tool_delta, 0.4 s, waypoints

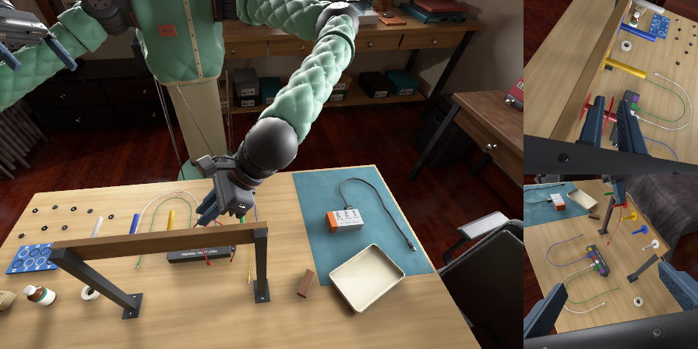R -472 236 539, 62 63 -46, -24 -41 -88, 110. L -120 427 276, -65 74 -18, -27 0 96, 16. Camera 1533, 0 74 67, 100 1 0

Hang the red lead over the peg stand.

R501499499500500500500 L524541463506500493521
